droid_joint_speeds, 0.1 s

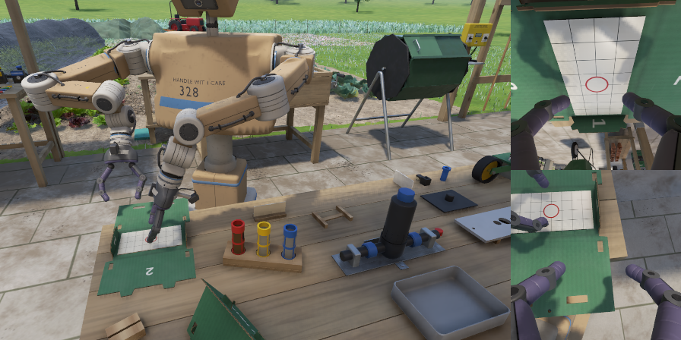R joints 76 38 -92 137 -82 -51 -105, 368 -191 73, 54 18 -82, 31 -95 0, 70, tips 0 -44 145, 0 43 145. L joints 85 -6 -105 64 -50 -2 6, 451 -66 35, 17 -37 -91, 91 42 0, 59, tips 0 39 142, 0 -37 142. Torso joints 496. Base. Camera 1040 313 553, -87 -15 -46, -17 99 1

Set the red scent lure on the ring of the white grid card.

[0.04, -0.02, 0.00, 0.02, -0.05, 0.03, 0.08, 0.45, 0.000, 0.000, 0.000, 0.000, 0.000, 0.000, 0.37, 0.81, 0.06, 1.59, -0.18, -0.42, 0.90, 0.63, 0.000, -0.054, -0.056, 0.000, 0.050, -0.042, -0.008, 0.000, 0.000, 0.00]
